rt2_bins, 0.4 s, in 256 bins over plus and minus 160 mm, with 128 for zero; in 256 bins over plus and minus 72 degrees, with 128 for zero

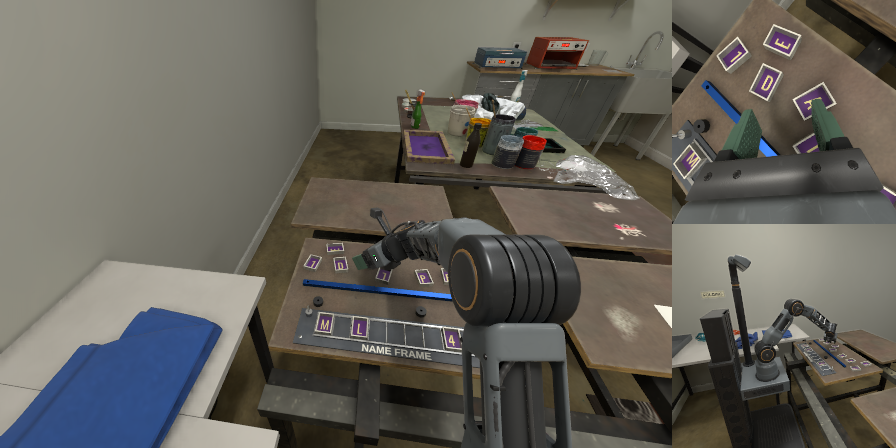R 610 179 68, 38 57 -73, 78 -62 -8, 63. Base. Head 9 37. Camera 26 179 628, 78 12 -61, 15 -99 0

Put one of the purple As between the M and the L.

0 155 128 121 136 117 151 84 128 128 128 128 128
